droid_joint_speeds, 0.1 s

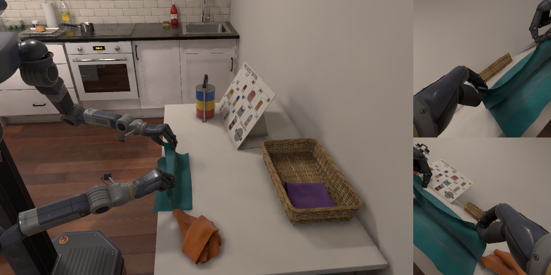R joints 81 31 -100 98 53 -9 -23, 563 -140 920, 66 30 -69, 62 29 73, 0, tips 17 45 122, 24 54 124, 6 52 124, -11 43 56, -22 42 51. L joints 76 28 -99 95 30 -7 -2, 567 111 906, 66 -31 -68, -62 29 -73, 0, tips 16 -44 122, 23 -56 125, 6 -53 124, -10 -43 56, -22 -42 51. Torso joints 589. Base. Camera 629 -875 1604, 7 83 -55, 100 -8 0

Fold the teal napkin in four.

[0.17, 0.20, -0.44, -0.04, 0.16, 0.46, 0.03, 1.00, 0.000, 0.000, 0.000, 0.000, 0.000, 0.000, 0.000, 0.000, 0.000, 0.000, 0.000, 0.000, 0.000, 0.000, 0.000, 0.22, 0.07, -0.34, -0.05, 0.03, 0.30, 0.01, 1.00, 0.000, 0.000, 0.000, 0.000, 0.000, 0.000, 0.000, 0.000, 0.000, 0.000, 0.000, 0.000, 0.000, 0.000, 0.000, 0.000, 0.000, 0.000, 0.00]
